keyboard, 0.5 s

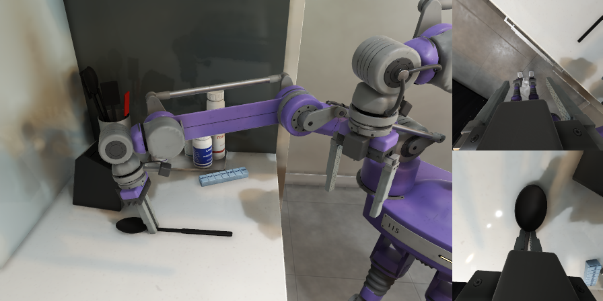R -176 608 630, 23 97 -2, 9 0 100, 9. L 224 395 484, 0 100 0, -65 0 76, 80. Camera 621, 0 53 85, 100 0 0

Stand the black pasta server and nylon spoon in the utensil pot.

R> d4 r6 x9
